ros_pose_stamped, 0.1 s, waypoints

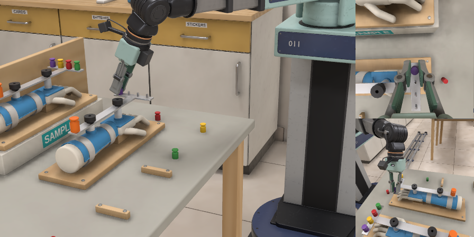R 595 -399 102, 0 -43 -90, -100 0 0, 14. Camera 1678 292 516, -84 -41 -37, -43 90 -2
pose: {position: {x: 0.5947, y: -0.3995, z: 0.1022}, orientation: {x: 0.689, y: -0.690, z: 0.158, w: 0.157}}
gripper: {position: 0.0137}

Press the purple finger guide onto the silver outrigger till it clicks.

pose: {position: {x: 0.5947, y: -0.3994, z: 0.1032}, orientation: {x: 0.691, y: -0.688, z: 0.156, w: 0.156}}
gripper: {position: 0.0000}
